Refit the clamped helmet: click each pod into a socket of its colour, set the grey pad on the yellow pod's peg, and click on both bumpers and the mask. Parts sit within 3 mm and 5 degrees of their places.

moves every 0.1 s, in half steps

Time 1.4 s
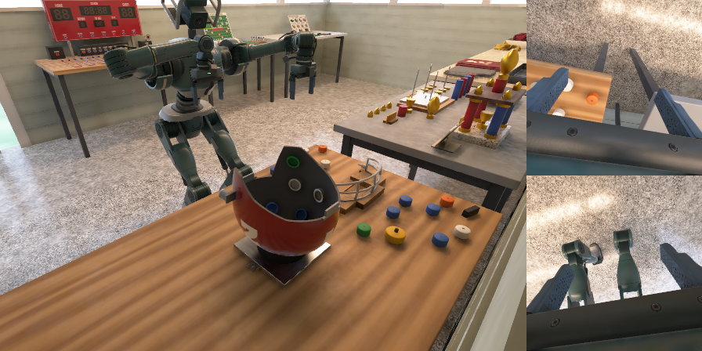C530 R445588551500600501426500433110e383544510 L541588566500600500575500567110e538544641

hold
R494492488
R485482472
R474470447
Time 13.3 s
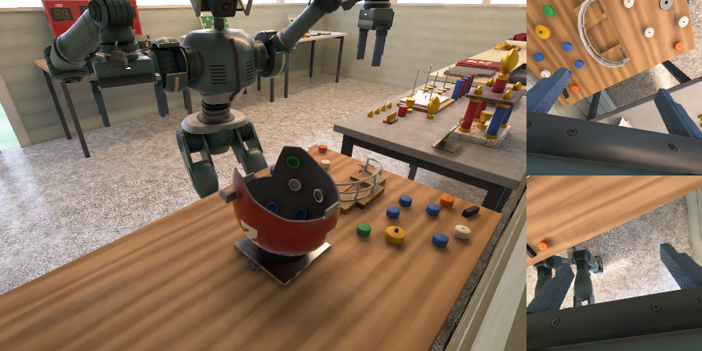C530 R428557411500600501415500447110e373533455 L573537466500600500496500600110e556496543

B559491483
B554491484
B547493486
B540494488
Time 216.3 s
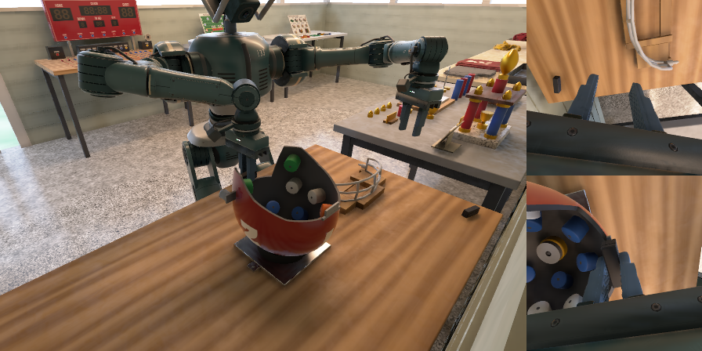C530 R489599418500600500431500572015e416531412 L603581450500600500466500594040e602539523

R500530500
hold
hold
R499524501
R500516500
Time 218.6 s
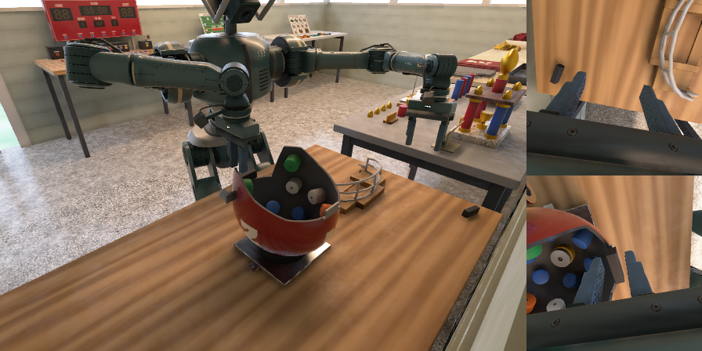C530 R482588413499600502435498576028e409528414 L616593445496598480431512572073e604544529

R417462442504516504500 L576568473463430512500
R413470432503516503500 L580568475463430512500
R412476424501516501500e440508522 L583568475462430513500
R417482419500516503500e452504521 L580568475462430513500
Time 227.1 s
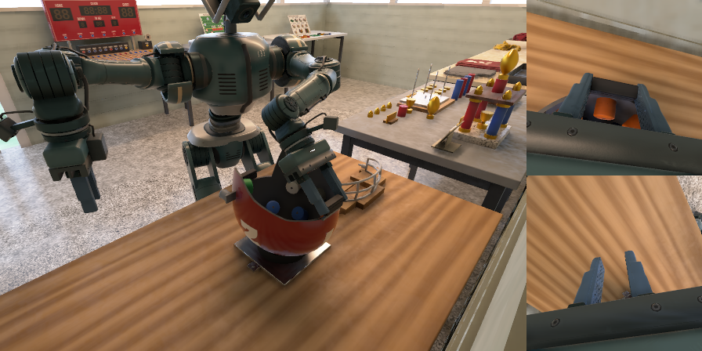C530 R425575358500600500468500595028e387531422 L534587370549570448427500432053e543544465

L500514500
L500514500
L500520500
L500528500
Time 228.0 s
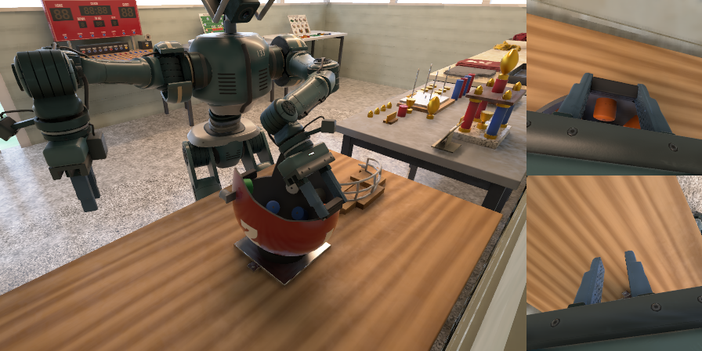C530 R425575358500600500468500595028e387531422 L534589370550569447427500432053e542545465

L500508500
L500500500503500503500
L499498501
hold
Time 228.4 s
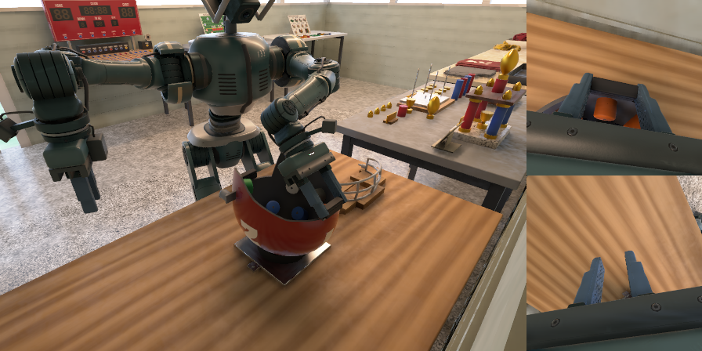C530 R425575357500600500468500595028e387531422 L534589370550569448427501432053e542545465

hold
L499498501500500503511
hold
hold
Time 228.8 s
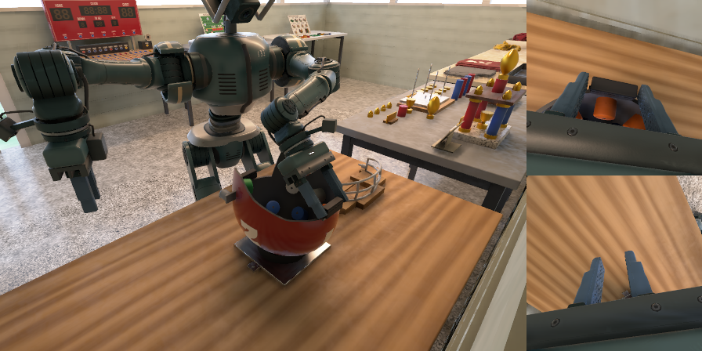C530 R425575358500600500468500595028e387531422 L534588370549570448427500432064e542545465

hold
hold
hold
L500484500
L501468501501498501500
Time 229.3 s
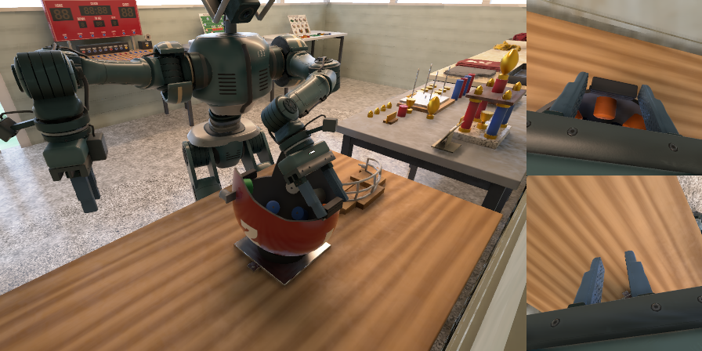C530 R425575358500600500468500595028e387531422 L534587370549570448427500432064e543544465

L506464508499490507500
L514472520496480516500
L533482543495468526500
L551486568496458533500
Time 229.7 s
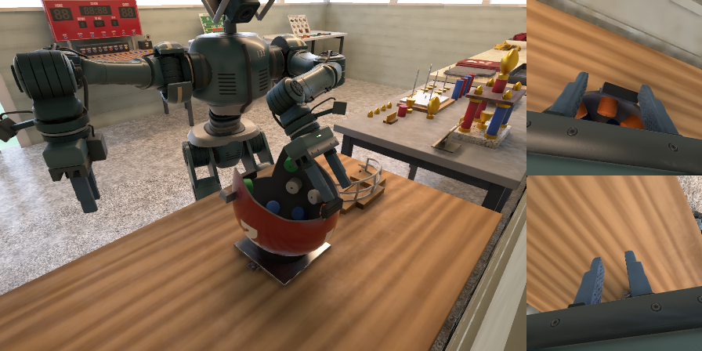C530 R425575358500600500468500595028e387531422 L538581375548574453439490422064e548541467

L562500585498454534500
L570514595502450532500
L572526598505452532500
L571532599506454531500e586516552
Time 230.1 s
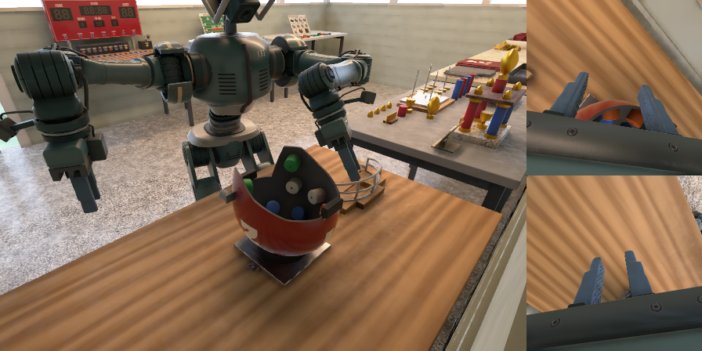C530 R425575358500600500468500595028e387531422 L552583395542586469474479406064e569542476

L567538598506454528500
L565538599508454527500
L565542599508454527500
L562542597506454528500
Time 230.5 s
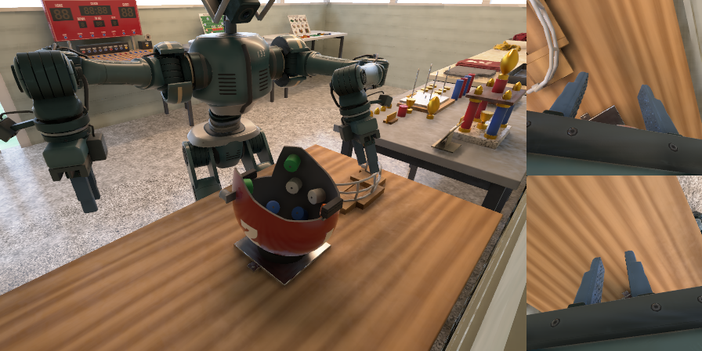C530 R425575358500600500468500595028e387531422 L567591417531594486512481402064e586548490

L562542597506454528500
L561542595506452528500
L554544591505450530500
L547544581505448530500
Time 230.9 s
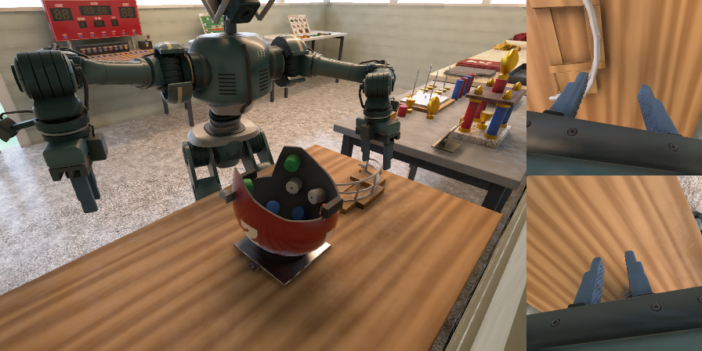C530 R425575358500600500468500595028e387531422 L580600438512599497550491414064e598555510

L532536556503458523500
L517526531502470516500
L507512513500484508500
hold
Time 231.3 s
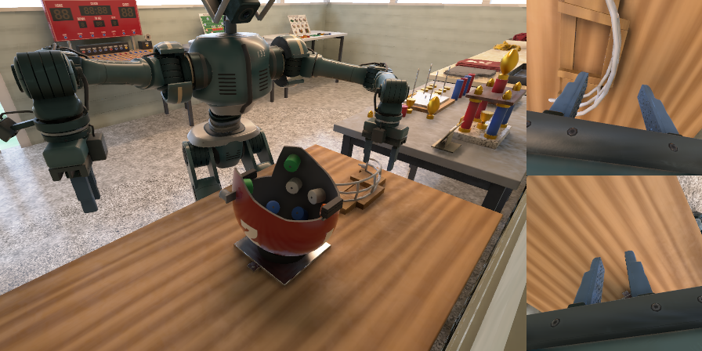C530 R425575358500600500468500595028e387531422 L585606446500600500570500428064e601558520

hold
hold
L500500500500500500478
hold
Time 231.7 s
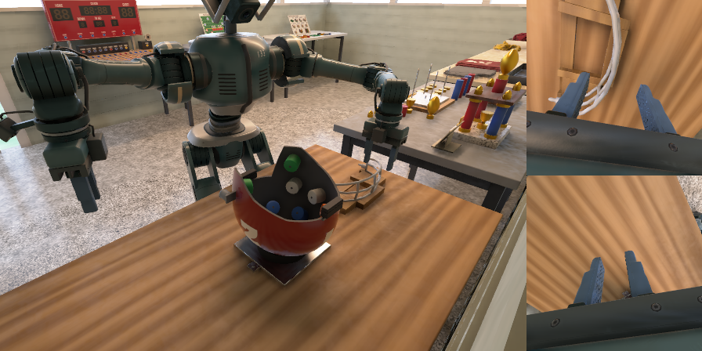C530 R425575358500600500468500595028e387531422 L585606446500600500570500428056e601558520

hold
hold
hold
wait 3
L500510500
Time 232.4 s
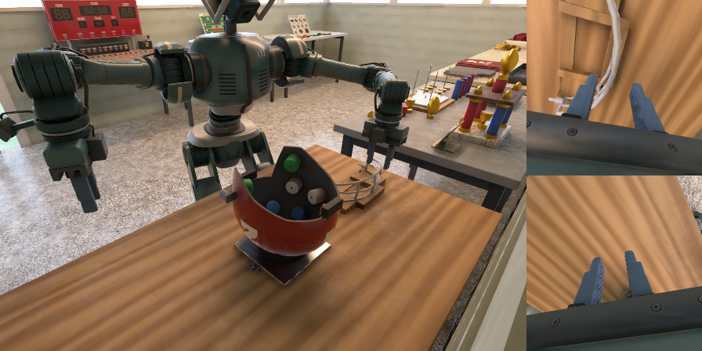C530 R425575358500600500468500595028e387531422 L585606446500600500570500428042e601558520

L501528501501502499500
L503544503
L503554503
L503556503500502500500
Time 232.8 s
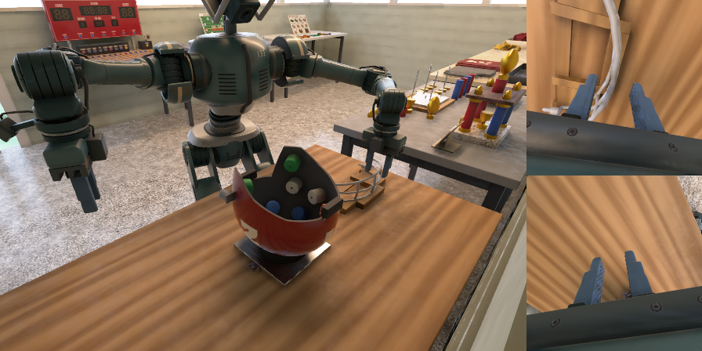C530 R425575358500600500468500595028e387531422 L585614447500600500569500427042e600562520

L501554501
L500548500
L500540500
L501534501
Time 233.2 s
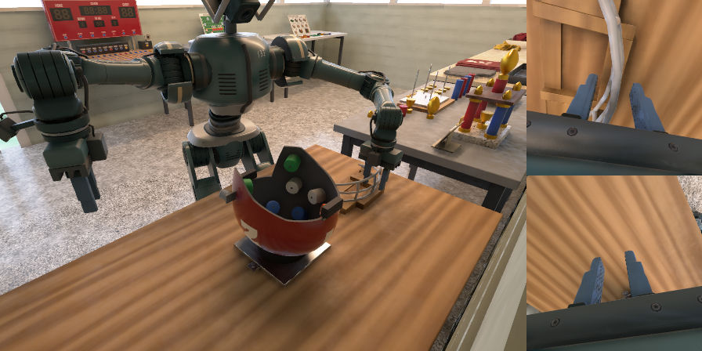C530 R425575358500600500468500595028e387531422 L585625447500600500568500427042e599566520

L501532501
L500524500
hold
hold
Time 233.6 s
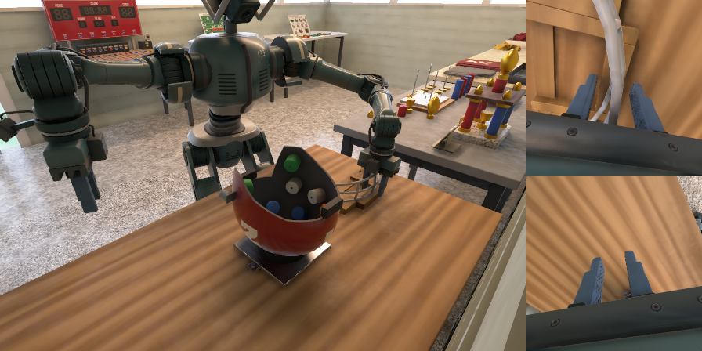C530 R425575358500600500468500595028e387531422 L585630447500600500568500427042e599568520

L500500500
hold
L500500500500500500460
L500500500500500500460
L500500500500500500461
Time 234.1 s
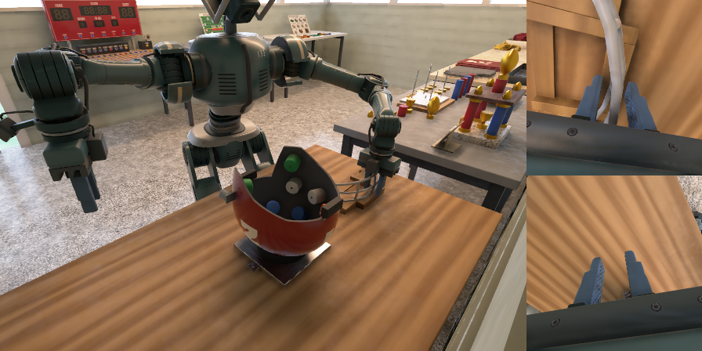C530 R425575358500600500468500595028e387531422 L585630447500600500568500427025e599568521

hold
hold
hold
hold
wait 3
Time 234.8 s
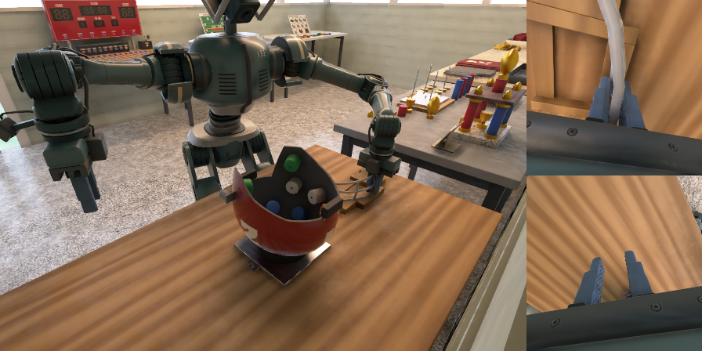C530 R425575358500600500468500595028e387531422 L585630447500600500568500427012e599568521

L500478500
L497458500501504499500e506474497
L483444500501528493500e506470494
L465442502503554489500
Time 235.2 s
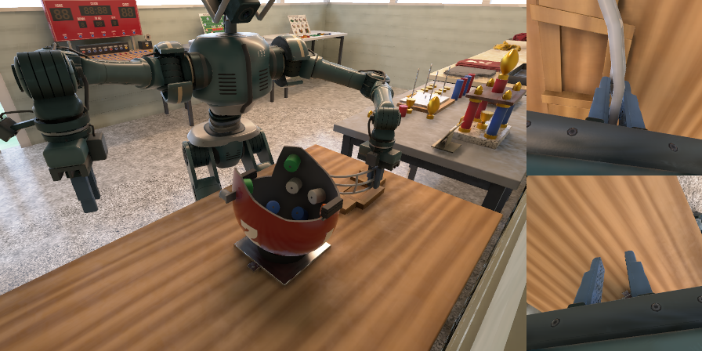C530 R425575358500600500468500595028e387531422 L584623447503600500561499421012e600564520

L443440501503568486500
L425440503501572484500
L412440504501574484500
L407440504501576484500
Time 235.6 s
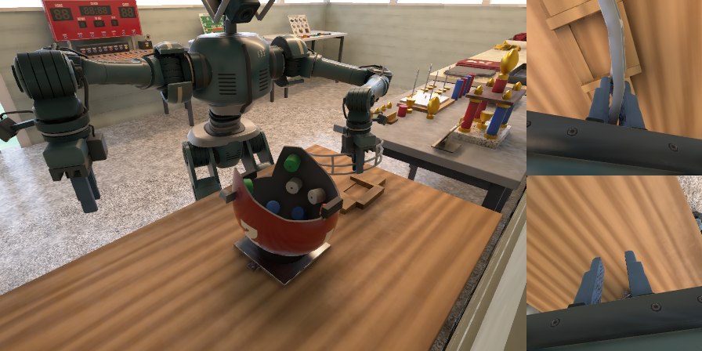C530 R425575358500600500468500595028e387531422 L569610448514599496511495401012e599559514

L397440503501578484500
L395440505500576483500
L395442505500574483500e468456435
L393444505498574484500e463434431
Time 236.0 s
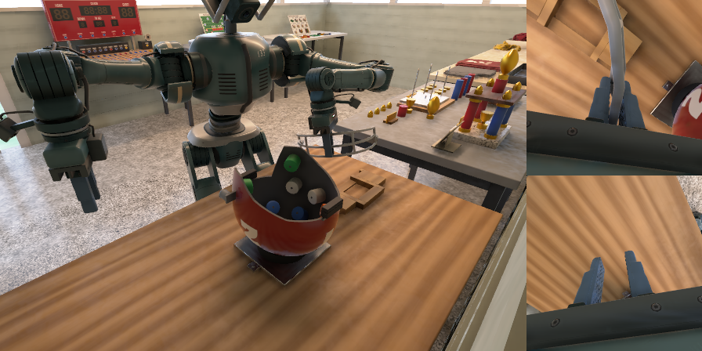C530 R425575358500600500468500595028e387531422 L546597449522597485453497412012e594552502

L387446505498574484500e454416433
L388448506500574483500e444424434
L388448506498574482500e437442436
L386454506497574483500e428452439
